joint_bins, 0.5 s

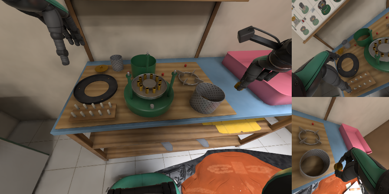R joints 2 75 27 136 55 -107 72, 399 -391 196, 1 0 -100, 71 -71 1, 14, tips 16 27 124, 15 66 125, 6 45 63, -10 43 56, -22 42 51. L joints 116 58 -73 120 81 -94 61, 463 168 311, 0 -1 -100, -100 0 0, 96, tips 15 12 123, 21 -106 124, 4 -106 125, -13 -107 122, -28 -104 102. Torso joints 219. Base. Head -6 40. Camera 149 -6 446, 65 -8 -75, -10 -100 2

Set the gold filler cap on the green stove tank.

94 250 127 137 196 183 247 0 128 128 128 128 128 128 128 128 128 128 128 128 128 128 128 127 128 127 128 127 129 128 255 128 128 128 128 128 128 128 128 128 128 128 128 128 128 128 129 128 128 128 128 128
